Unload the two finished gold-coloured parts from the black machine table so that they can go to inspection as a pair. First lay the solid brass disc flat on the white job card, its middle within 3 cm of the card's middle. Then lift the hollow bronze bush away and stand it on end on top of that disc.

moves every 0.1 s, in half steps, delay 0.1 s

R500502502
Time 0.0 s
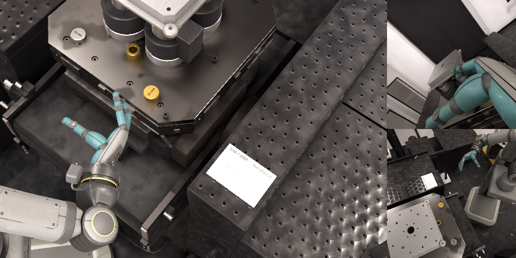C565 R463692348443504582582511557081t513490603i518589604m503590605e401651298

Rm500499500
Ri498500500m500484499
Ri496500500m500463488
R500502500i496500500m501452468
Ri497500500m502463463
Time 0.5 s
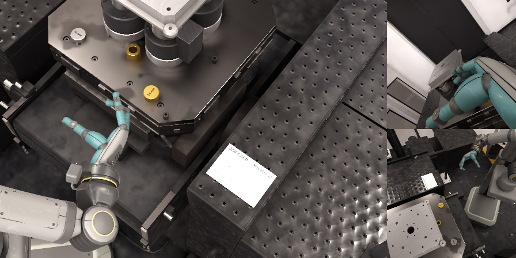C565 R463692349443504582582511557074t513490603i515589604m503564600e401651298

Rm502482472
hold
Rm500498494
Rm500500496
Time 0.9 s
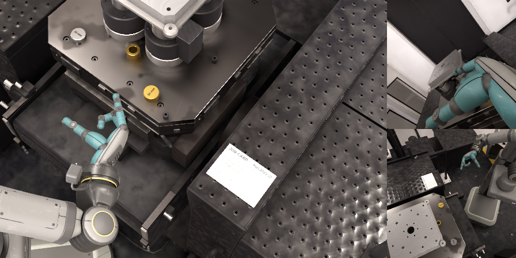C565 R463692348443504582582511557061t513490603i513589604m505536567e401651298

R500506502m500500496
R504514508494502504500
R509532520486504509500
R514556533475508515500
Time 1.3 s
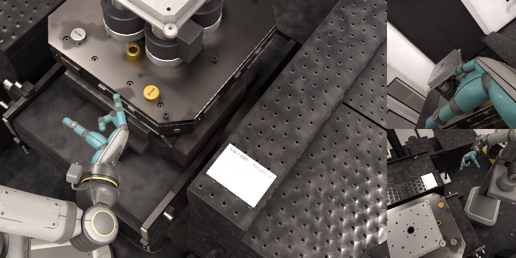C565 R463693349443505582582512556061t513489603i513589604m505536562e401651299

R520582545465510520500
R523608553453516524500
R525628559445520525500
R525644559437526523500
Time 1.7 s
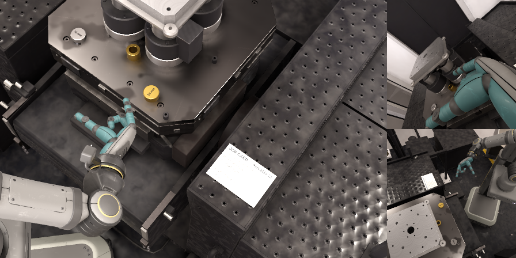C565 R466706356447515583582532547061t513489603i513589604m505536562e403651300

R523654553431530519500
R522656545427534510500
R522648539428536498500e525506523
R524632533433538487500e527508521
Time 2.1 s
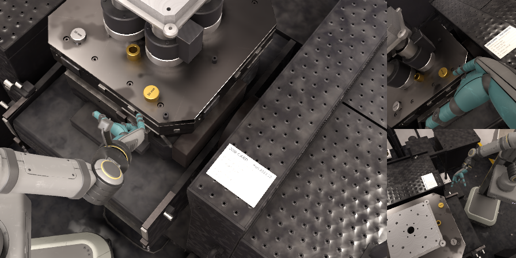C565 R470731364457541581583552518061t513489603i513589604m505536562e408652304

R527612531439538477500e527508521
R527586531450536466500e525510523
R526558537462534458500e523510525
R524532541474530453500e523510525
